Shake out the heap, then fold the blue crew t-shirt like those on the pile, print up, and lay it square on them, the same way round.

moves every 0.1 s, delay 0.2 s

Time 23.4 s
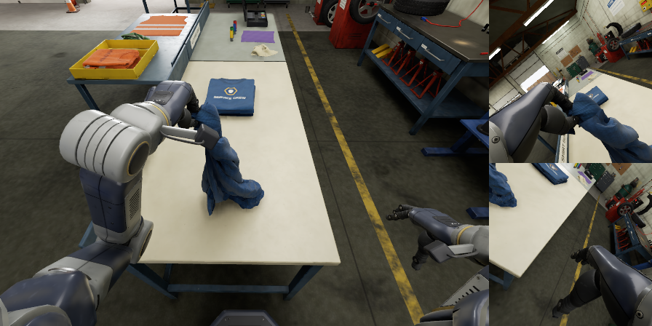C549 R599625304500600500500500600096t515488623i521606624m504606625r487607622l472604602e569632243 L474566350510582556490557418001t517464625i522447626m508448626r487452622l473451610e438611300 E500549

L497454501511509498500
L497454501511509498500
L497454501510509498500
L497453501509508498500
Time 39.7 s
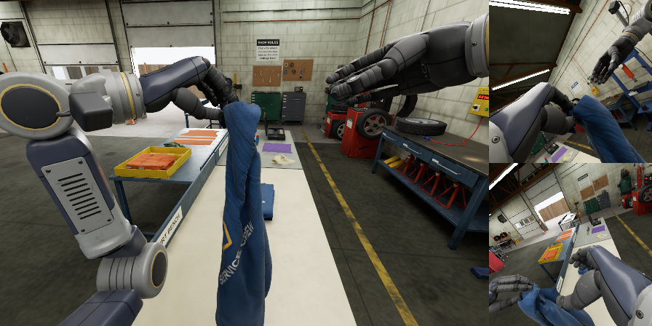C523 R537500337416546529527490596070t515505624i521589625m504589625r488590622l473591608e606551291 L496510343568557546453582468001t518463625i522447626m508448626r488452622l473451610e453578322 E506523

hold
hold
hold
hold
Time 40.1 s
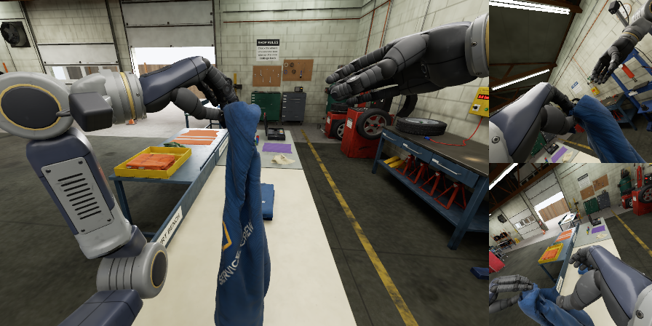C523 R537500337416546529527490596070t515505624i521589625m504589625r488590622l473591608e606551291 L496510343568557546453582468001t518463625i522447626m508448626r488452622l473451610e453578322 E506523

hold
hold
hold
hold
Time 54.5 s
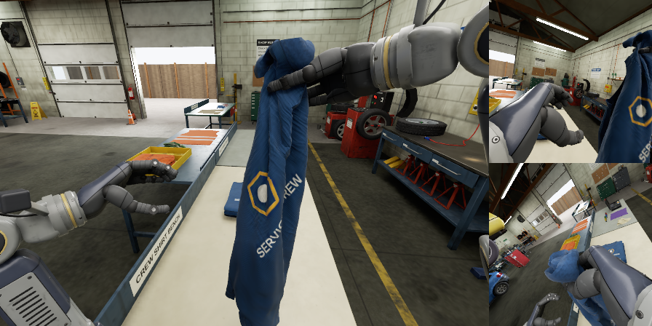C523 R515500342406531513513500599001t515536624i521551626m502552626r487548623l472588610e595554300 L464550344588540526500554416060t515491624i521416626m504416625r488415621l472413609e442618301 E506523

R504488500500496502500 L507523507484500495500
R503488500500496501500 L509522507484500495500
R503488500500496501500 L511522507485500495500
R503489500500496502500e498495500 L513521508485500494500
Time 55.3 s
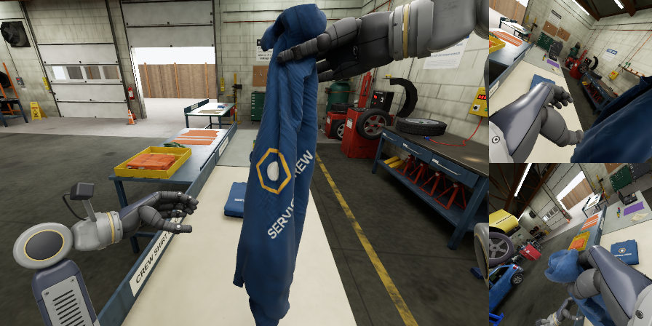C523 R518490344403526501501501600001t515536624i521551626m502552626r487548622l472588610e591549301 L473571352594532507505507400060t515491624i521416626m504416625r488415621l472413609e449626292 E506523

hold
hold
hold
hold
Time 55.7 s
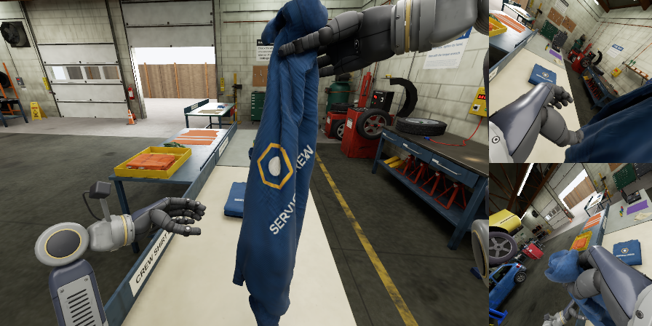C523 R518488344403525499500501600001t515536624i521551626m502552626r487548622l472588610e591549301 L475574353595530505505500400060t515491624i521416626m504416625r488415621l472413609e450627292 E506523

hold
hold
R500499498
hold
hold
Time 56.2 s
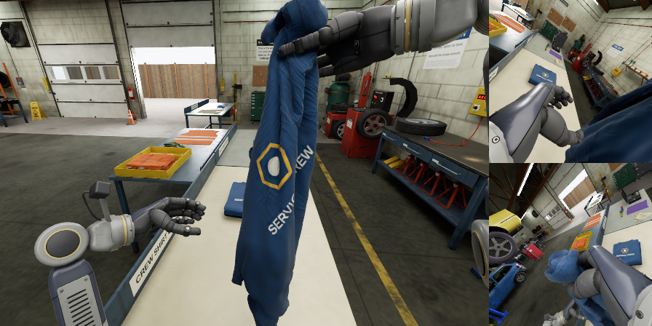C523 R518488344403525500500501600001t515536624i521551626m502552626r487548622l472588610e591549301 L475574353595530505506500400060t515491624i521416626m504416625r488415621l472413609e450627292 E506523

hold
L504493503500502500500
L509486508500505499500
L514480513500508498500
L516476516500510498500
L517474517500510498500
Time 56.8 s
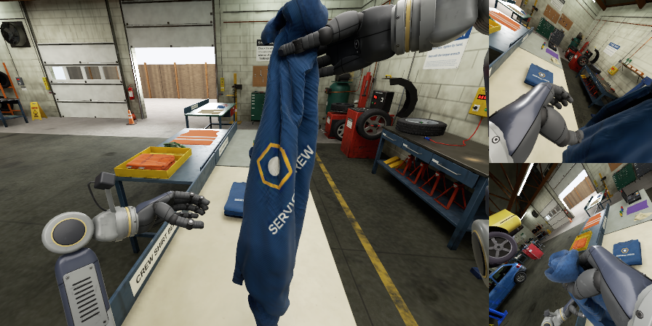C523 R518488344403525500500501600001t515536624i521551626m502552626r487548622l472588610e591549301 L478570355596529500500500400060t515491624i521416626m504416625r488415621l472413609e450624295 E506523

L517474516500510498500
L515478513500508498500
L511484509500506498500
L505492504
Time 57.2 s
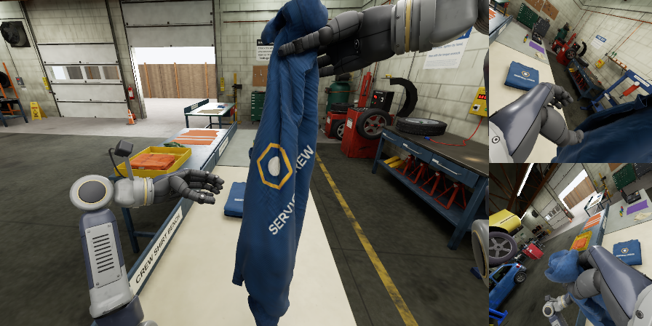C523 R518488344403525500500501600001t515536624i521551626m502552626r487548622l472588610e591549301 L485559362595527485484500401060t515491624i521416626m504416625r488415621l472413609e450613306 E506523

L501497500
L499499499500500500500
hold
hold
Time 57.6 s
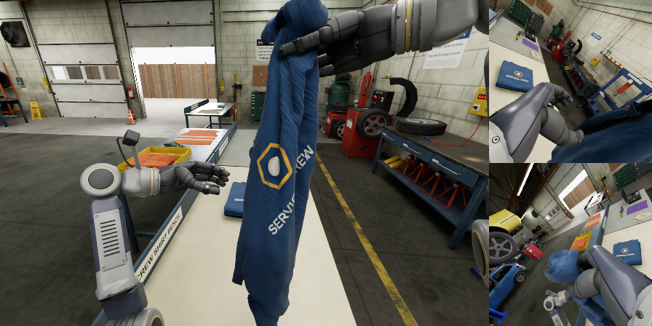C523 R518488344403525500500501600001t515536624i521551626m502552626r487548622l472588610e591549301 L487556364595525481481500402060t515491624i521416626m504416625r488415621l472413609e451609309 E506523

L503500498500501500500t500495500i500503500m500504500r500504500l501504500
L507501498500503500500t500489500i500511500m500511500r500511500l501511500
L511501498500504499500i500504500m500503500r500506500l500505500
L513501497500505499500t500499500i500502500m500502500r500502500
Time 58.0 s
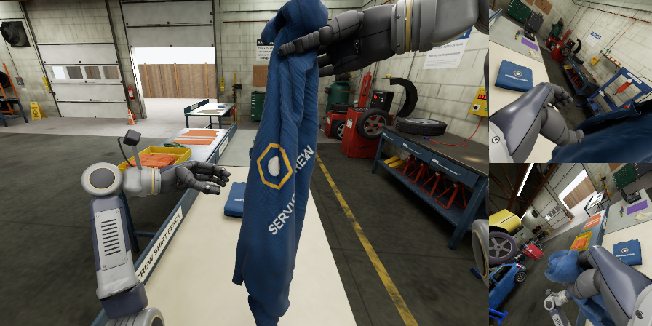C523 R518488344403525500500501600001t515536624i521551626m502552626r487548622l472588610e591549301 L488556364595525480479500402056t515488624i521418626m504418625r488417621l473416609e451609309 E506523

L514502497499506499500t500497500i500503500m500504500r500503500l500503500
L514502497500506499500t501488498i500510499m500506499
L514502498500506499500t500498500i500504500m500503500r500503500l500502500
L514502498500506499500t501492499i500506499m500503500l500501500
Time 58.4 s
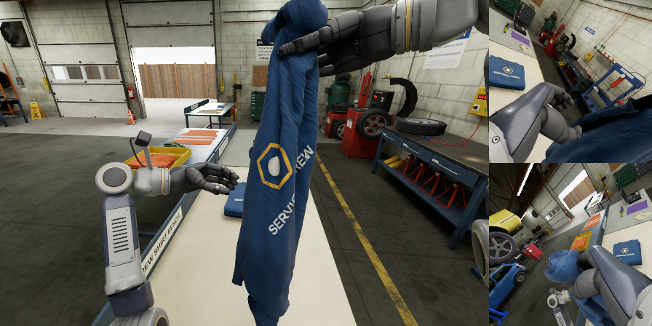C523 R518488344403525500500501600001t515536624i521551626m502552626r487548622l472588610e591549301 L494557363593524472471500404042t515482624i521424626m504424625r488424621l472422609e453609309 E506523

L514502497500505499500t500505501i500498500m499500500
L514502497500503499500i500498500
L514502497m500499500
L513501497500501500500
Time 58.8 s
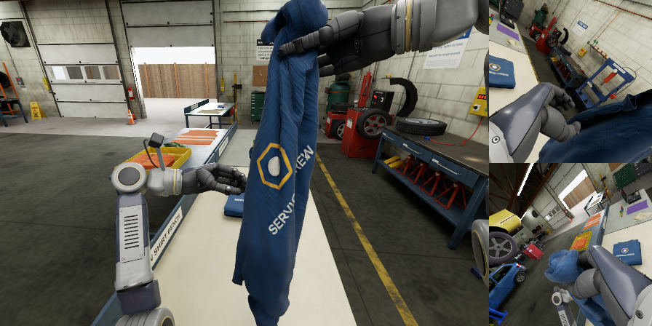C523 R518488344403525500500501600001t515536624i521551626m502552626r487548622l472588610e591549301 L500558363591522464463500407033t516476624i521429625m504427625r488426621l472424609e456608309 E506523

L513501496
L514501496500500500500
L514501497
L514502497
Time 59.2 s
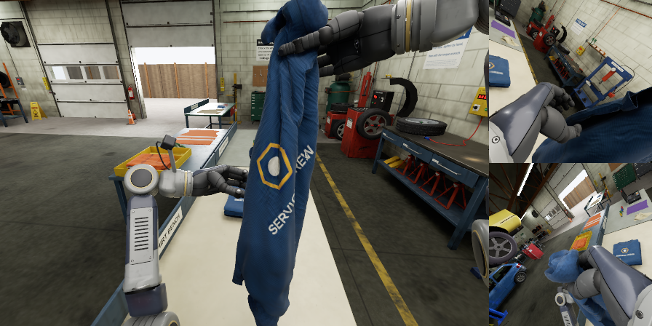C523 R518488344403525500500501600001t515536624i521551626m502552626r487548622l472588610e591549301 L507559362590522463462500407038t515480624i521427625m504426625r488426621l472424609e459609308 E506523

L513502497
L513501497
L511501497
L507500497
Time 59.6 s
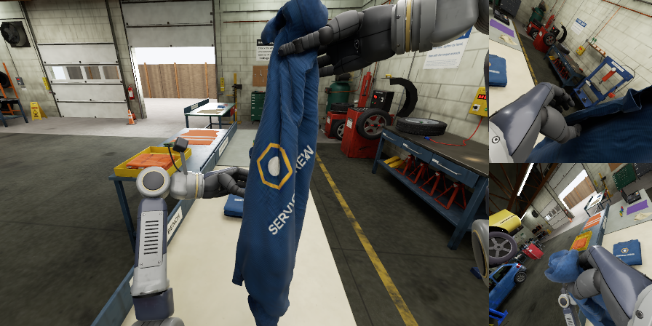C523 R518488344403525500500501600001t515536624i521551626m502552626r487548622l472588610e591549301 L512560361590522463462500407038t515480624i521427625m504426625r488426621l472424609e461610307 E506523

L503500498
hold
hold
hold
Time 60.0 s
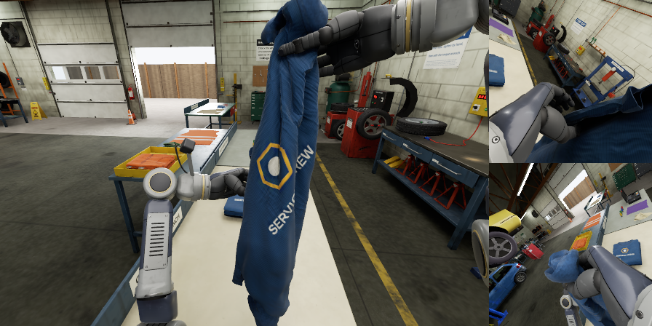C523 R518488344403525500500501600001t515536624i521551626m502552626r487548622l472588610e591549301 L515560361590522463462500407038t515480624i521427625m504426625r488426621l472424609e463611306 E506523

hold
Lt500496500i500504500m500504500r500504500l500504500
Lt500495500i500505500m500505500r500505500
Lt500495500i500505500r500505500l500504500
Lt500496500i500505500m500505500r500505500l500505500
Lt499496500i500505500m500505500r500505500l500505500
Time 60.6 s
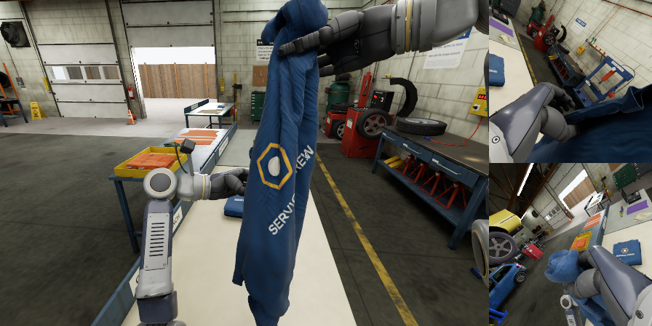C523 R518488344403525500500501600001t515536624i521551626m502552626r487548622l472588610e591549301 L515560361590522463462500407030t515476624i521431625m504430625r488430621l472427609e463611306 E506523

L500499499t499496500i500505500m500505500r500505500l500505500
Lt500496500i500505500m500505500r500505500l500505500
Lt500496500i500505500m500505500r500505500l500505500
Lt500496500i500505500m500505500r500505500l500506500
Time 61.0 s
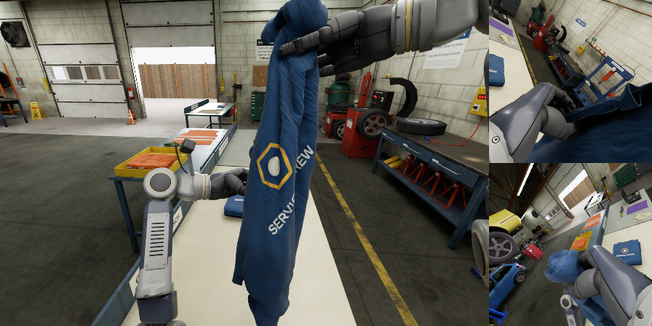C523 R518488344403525500500501600001t515536624i521551626m502552626r487548622l472588610e591549301 L515560361590522463462500407020t515471624i521437625m504436625r488436622l472433609e463611306 E506523

Lt500496500i500505500m500505500r500505500l500506500
Lt500495500i500505500m500505500r500505500l500506500
Lt500495500i500506500m500505500r500505500l500506500
Lt500495500i500506500m500505500r500505500l501506500
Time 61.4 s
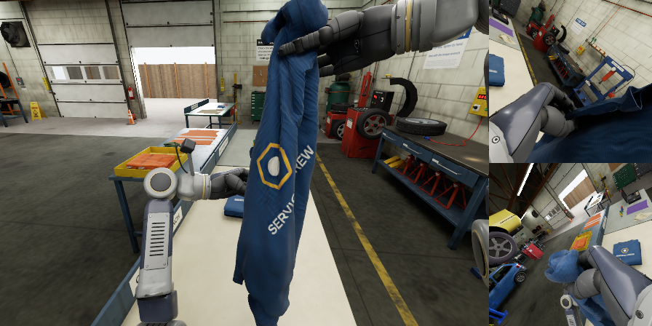C523 R518488344403525500500501600001t515536624i521551626m502552626r487548622l472588610e591549301 L515560361590522463462500407009t515467624i521443626m504442625r488442622l472440609e463611306 E506523

Lt500495500i500506499m500505500r500505500l501506500
Lt500495500i500506499m500505500r500505500l500506500
Lt500493500m500506500r500505500
Lr500504500
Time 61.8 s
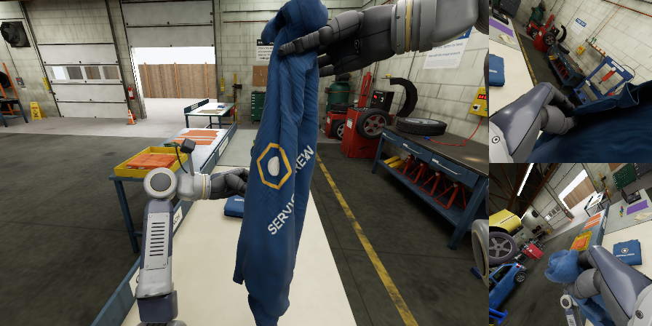C523 R518488344403525500500501600001t515536624i521551626m502552626r487548622l472588610e591549301 L515560361590522463462500407000t515463625i521448626m504448626r488448622l473448610e463611306 E506523

Lt501482493i499510496m500505497
Lt503467485i498518492m501509494
Lt505457476i497524488m501512492
Lt505459477m501512493
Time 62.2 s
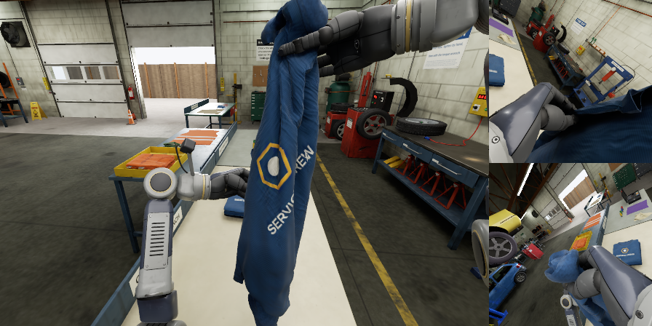C523 R518488344403525500500501600001t515536624i521551626m502552626r487548622l472588610e591549301 L515560361590522463462500407000t515462626i522449626m504451626r488453622l472451610e463611306 E506523

hold
Lt505460478
hold
hold
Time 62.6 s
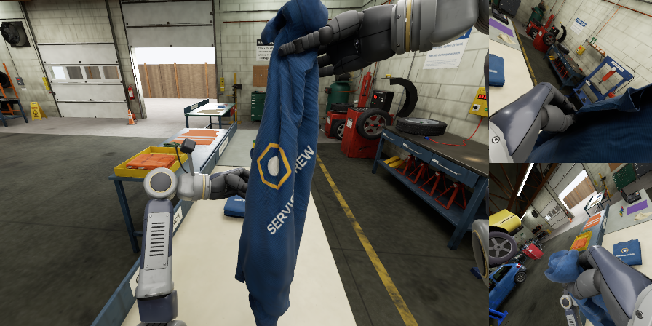C523 R518488344403525500500501600001t515536624i521551626m502552626r487548622l472588610e591549301 L515560361590522463462500407000t515459625i521448626m503451625r488453622l472451610e463611306 E506523

hold
hold
hold
hold
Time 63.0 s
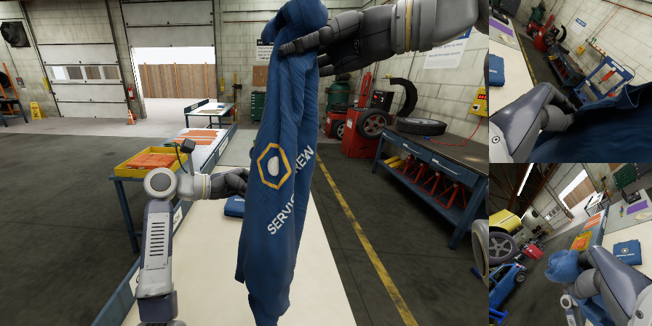C523 R518488344403525500500501600001t515536624i521551626m502552626r487548622l472588610e591549301 L515560361590522463462500407000t515458625i521448626m503451625r488453622l472451610e463611306 E506523

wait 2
R500500499 L491497499501497502500
R501500500 L483494500503494504500
R502500501 L475491501505491505500
R503501501 L470489502505490506500
R503502501 L469488501506489507500
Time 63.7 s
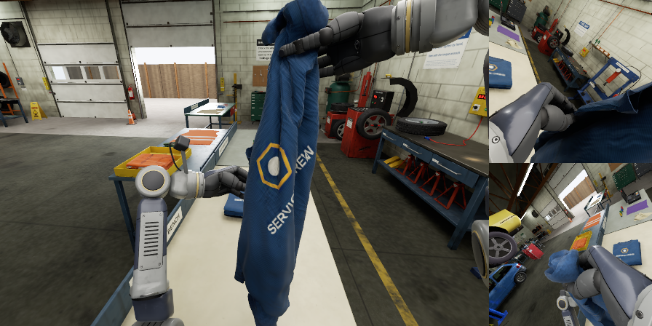C523 R518489344403525500500501600001t515536624i521551626m502552626r487548622l472588610e591549301 L510559361591527470468501405000t515458625i521448626m503451625r488453622l472451610e461610307 E506523

R504502502 L471487500506489508500
R505501502502501499500 L473485499507490508500
R505501501503502497500 L475484499509492508500
R505501501504503496500 L477483498510495509500
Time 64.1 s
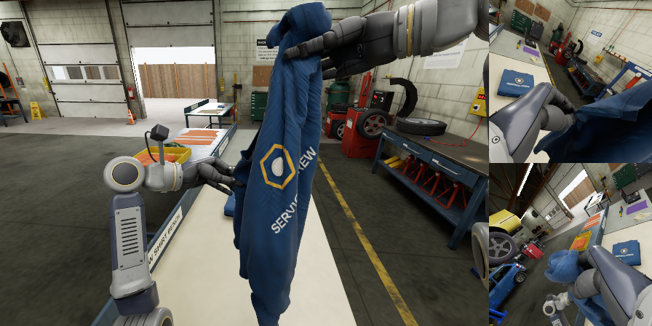C523 R520490346403525500500501600001t515536624i521551626m502552626r487548622l472588610e591550301 L497554363591539488484507402000t515458625i521448626m503451625r488453622l472451610e455608310 E506523

R506501501505504495500 L477481498511496509500
R506502501506505495500 L478480498511496509500
R506502501506505496500 L479479497511496509500
R507502502506504496500 L480478497511496509500
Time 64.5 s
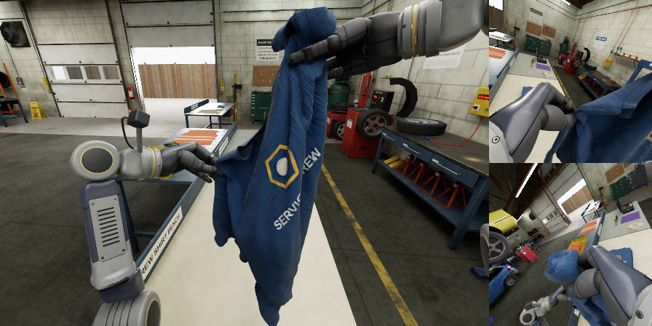C523 R523491347405531507505494600001t515536624i521551626m502552626r487548622l472588610e593550300 L487547364586551503490521403000t515458625i521448626m503451625r488453622l472451610e449602313 E506523

R508502502506504495500 L481478497511496509500
R507502501505504495500 L483477496511496509500
R506502500505504495500 L485477495512496509500
R506502500505505495500 L488477494512496509500
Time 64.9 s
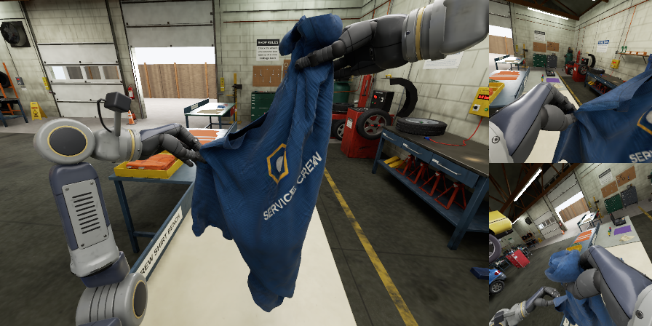C523 R526492349408537516511484598001t515536624i521551626m502552626r487548622l472588610e596551299 L478538364577561517492536407000t515458625i521448626m503451625r488453622l472451610e443594317 E506523

R506502499505504496500 L489476494511497509500
R505502499505503496500 L490476494511497509500
R505503500505503496500 L491477494511497509500
R505503499504503496500i498477489 L492476494511497510500
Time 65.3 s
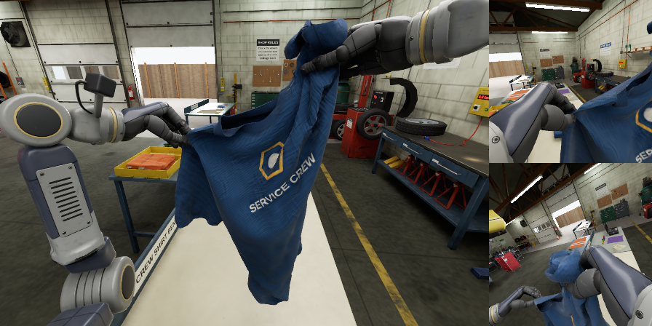C523 R529494350412541525516476596001t515536624i521551626m502552626r487548622l472588610e598551297 L472528362567567532491550414000t515458625i521448626m503451625r488453622l472451610e437585319 E506523

R505503499504503496500 L492475494511498510500
R505503499504503496500e506502496 L493475494511498509500
R505503499504503496500t505537481e507502495 L493475494511497509500
R505502499504503496500 L494475494511497509500
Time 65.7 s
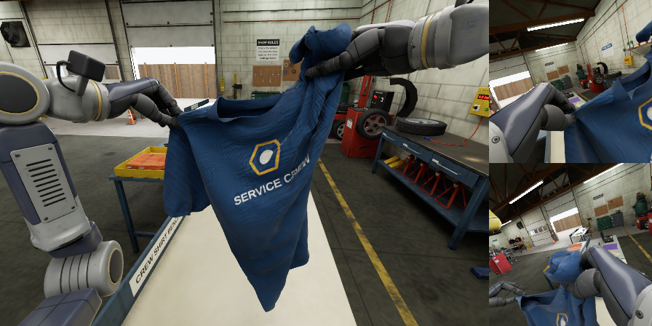C523 R532496351417545532519468593001t515536624i521551626m502552626r487548622l472588610e601552296 L468517361553570548485563424000t515458624i521448626m503451625r488453622l472451610e432574320 E506523

R504503499504503496500 L495474494511498510500
R504503499504502496500 L496474494511498510500
R504503499504502497500 L497474494511497509500
R503502499503502497500 L499478495510498507500
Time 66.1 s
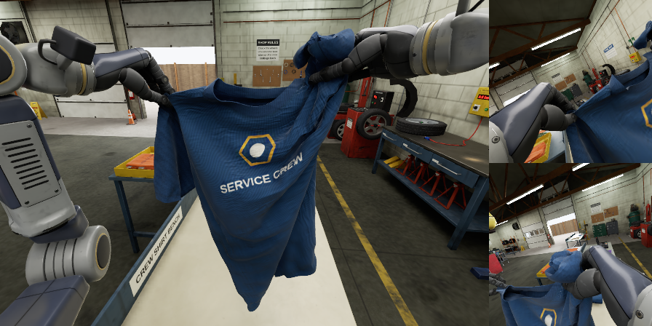C523 R534497352421548539520461590001t515536624i521552626m502552626r487547622l472588610e603553294 L465505359541568561477572435000t515458624i521448626m503451625r488453622l472451610e429565319 E506523

R502501498502502498500 L500484496507499505500
L499491497504499503500m502512494
R501500499
R500500499501500499500
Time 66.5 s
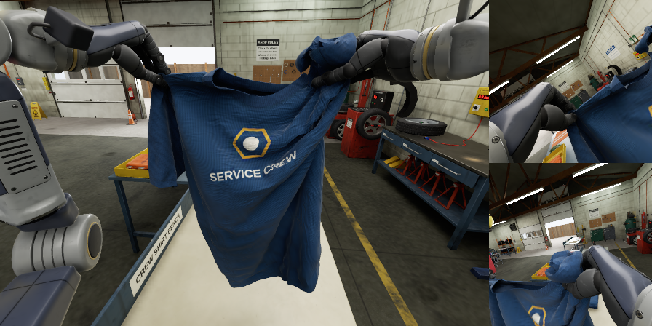C523 R535498352423548542522458588001t515537624i521552626m502553626r487547622l472588610e604554294 L465498359534564569473577442000t515458624i521448626m503451625r488453622l472451610e428561319 E506523

Lm503511494
R500499498500500500500
hold
hold
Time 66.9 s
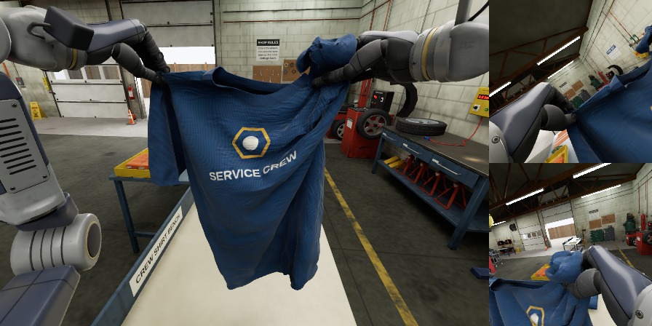C523 R535498352424549543522457588001t515537624i521552626m502553626r487547622l472588610e604554293 L464498359533564569472577442000t514457624i521448626m502451626r488453622l472451610e428560319 E506523

hold
hold
hold
hold
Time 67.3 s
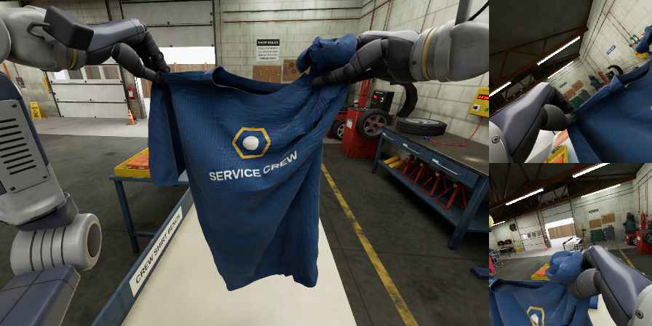C523 R535498352423548542522457588001t515537624i521552626m502553626r487547622l472588610e604554293 L464498359533564569473577442000t515457624i521448626m503451626r488453622l472451610e428560319 E506523

hold
hold
hold
hold
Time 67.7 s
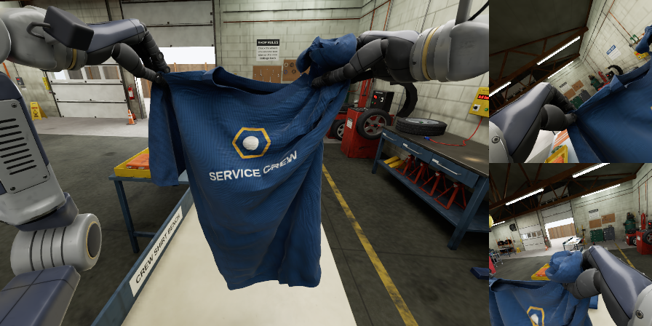C523 R535498352423548542522457588001t515537624i521552626m502553626r487547622l472588610e604554293 L464498359533564569473577442000t515457624i521448626m503451626r488453622l472451610e428560319 E506523

hold
hold
hold
hold
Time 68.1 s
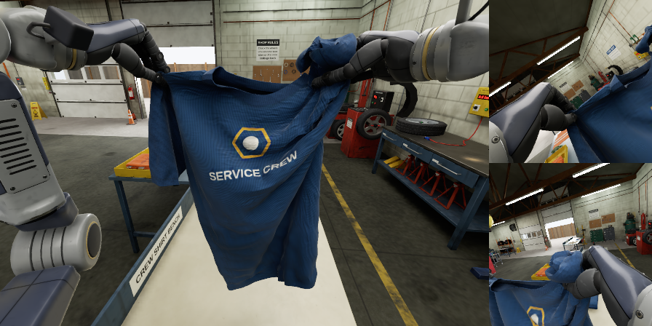C523 R535498352423548542522457588001t515537624i521552626m502553626r487547622l472588610e604554293 L464498359533564569473577442000t515457624i521448626m503451626r488453622l472451610e428560319 E506523

hold
hold
R501509498498500502500 L502498497500502500500
R501520497496499504500 L505496496500504500500
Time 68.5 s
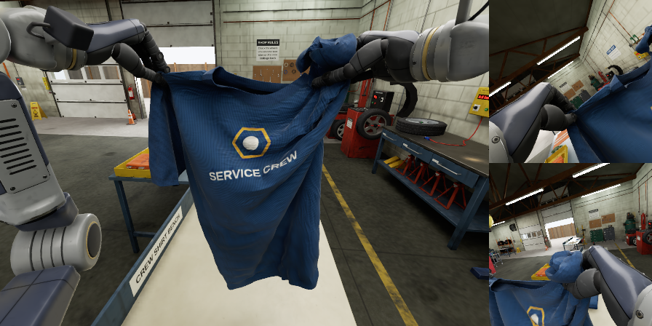C523 R535498352423548542522457588001t515537624i521552626m502553626r487547622l472588610e604554293 L464498359533564569473577442000t515457624i521448626m503451626r488453622l472451610e428560319 E506523

R501531497495498506500 L510494495501505500500
R501537497493498508500e506536497 L513492494502507499500e503499501
R500539498492498508500e505537495 L515492493501508499500e509496502
R498539498493498508500e500538496 L516492493501507499500
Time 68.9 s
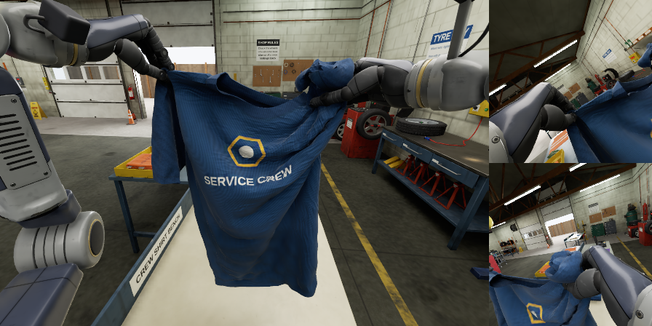C523 R535509351419545538523465591001t515537624i521552626m502553626r487547622l472588610e605562294 L468496357538563568469577445000t515457624i521448626m503451626r488453622l472451610e429559319 E506523

R497538498493497508500e498538495 L518492493502508499500
R496537498492497508500e498535493 L518492493502509499500
R491536498491498507500 L520492493501510499500
R486535499492498506500 L522492492502511498500
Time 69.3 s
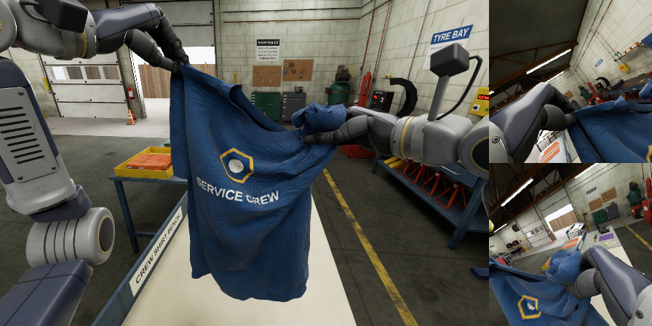C523 R534526351413538530524478595001t515536624i521552626m502553626r487547622l472588610e606579291 L476493355546561564464579450000t514457624i521448626m503450626r488453622l472451610e433558320 E506523

R481535499492497506500 L523492492502512498500
R479533499492497506500 L524492493502512498500
R480527499493498505500 L522493494502509499500
R484520500495498504500m503487493 L517495495501507499500
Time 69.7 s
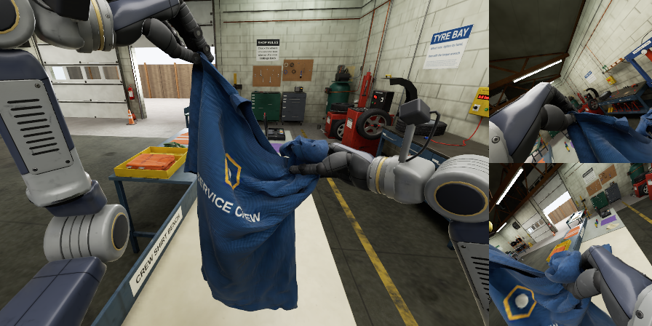C523 R527541350408532523522493597001t515536624i521551626m502553626r487547622l472588610e603593289 L486490352558559556458581459000t514457624i521448626m503450626r488453622l472451610e439557321 E506523

R491510499 L509496496
hold
hold
hold
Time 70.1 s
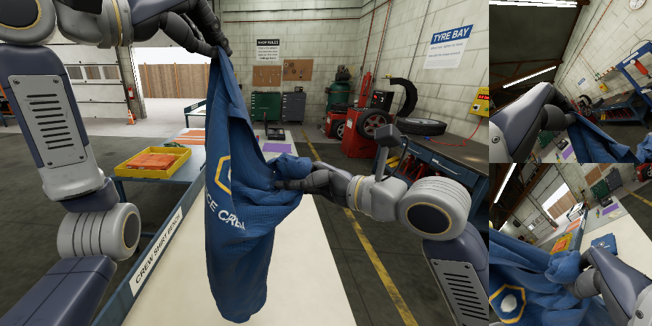C523 R521548351406528519520500598001t515537624i521551626m505553627r487547622l472588610e598600288 L493488351563558552455582463000t514458624i521448626m503450626r488453622l472451610e444556322 E506523

R500500499
hold
Rt503529487i498484493m499493495r499505501
Rt501503498i500511502m498512500r498518502l500502499
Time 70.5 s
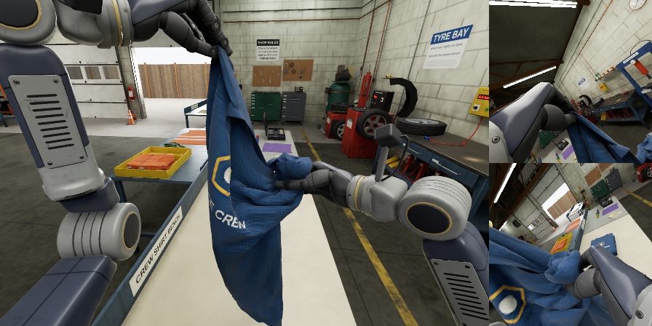C523 R521548351406528519520500598001t515537624i521551626m505553627r487547622l472588610e598600288 L493488351563558552456582463000t514458624i521448626m503450626r488453622l472451610e444556322 E506523

Rt499477501i500526501m499529499r497537502l501501500
Rt499468501i497532500r500534500l501500500
Rt499468500i497525497r500518499l501500500
Rt500486499i498515497m500510499r501504498l500502499
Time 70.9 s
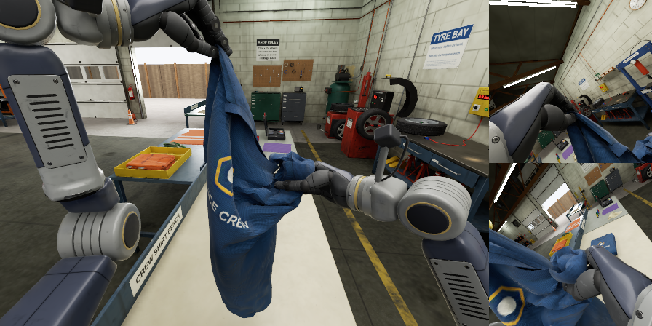C523 R521548351406528519520500598027t515528625i523567628m504572626r485573625l472588610e598600288 L492488351563558552456582463000t514457624i521448626m503450626r488453622l472451610e444556322 E506523

Ri499506499r501504498l500501500
Rt500501500i500502500
Rr501504499
hold
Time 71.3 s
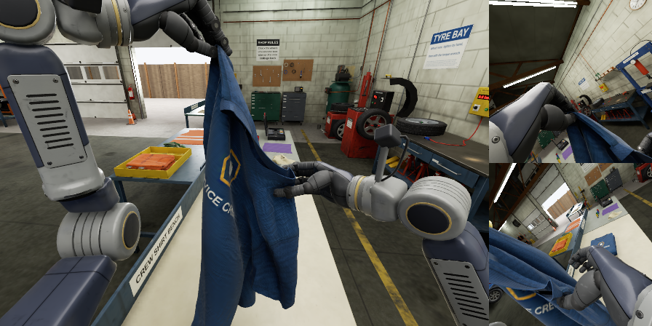C523 R521548351406529519520500598066t515506624i521587625m504587625r487585622l472588610e598600288 L492488351563558552456582463000t514458624i521448626m503450626r488453622l472451610e444556322 E506523

hold
hold
hold
hold
